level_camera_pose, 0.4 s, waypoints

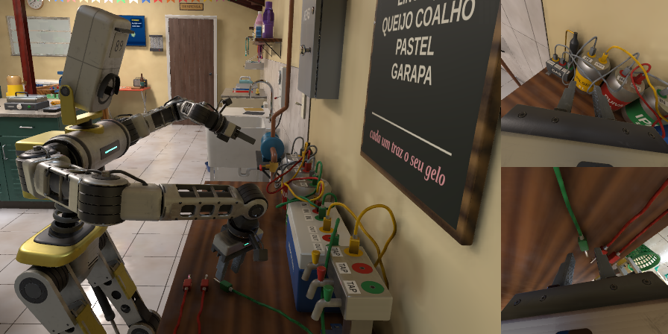R -42 498 807, -24 94 23, -70 0 -71, 38. L 3 299 1355, 81 48 34, 39 -1 -92, 32. Base. Camera 553, 1 28 96, 100 -2 0
R489624452476594523430500429038 L501575589581548534539499408032 B500500500

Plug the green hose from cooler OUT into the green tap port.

R489634452474594524431500428038
